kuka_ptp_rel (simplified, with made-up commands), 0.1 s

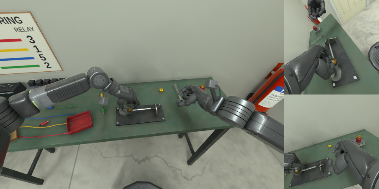R joints 37 59 -43 133 -147 56 -75, 451 -139 1007, 26 72 -64, 94 -34 0, 15, tips 17 26 106, 17 68 108, 6 44 74, -10 40 66, -22 39 60. L joints 72 41 -77 101 90 -58 -24, 451 75 924, 0 0 -100, -22 98 0, 1, tips 18 -35 106, 19 -58 108, 7 -44 64, -10 -41 57, -21 -40 52. Torso joints 312. Head 2 45. Camera 87 2 1405, 69 2 -72, 3 -100 0

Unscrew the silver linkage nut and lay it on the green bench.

R: PTP_REL {A1 -0.23, A2 -0.06, A3 -0.09, A4 -0.13, A5 -0.25, A6 -0.19, A7 0.00}
L: PTP_REL {A1 0.37, A2 0.61, A3 -1.69, A4 2.98, A5 -8.22, A6 0.50, A7 13.83}
L: GRIP(0.0)
L: SET_thumb({thumb_x -0.2, thumb_y 1.0, thumb_z -0.1})
SET_torso({t1 1.5})
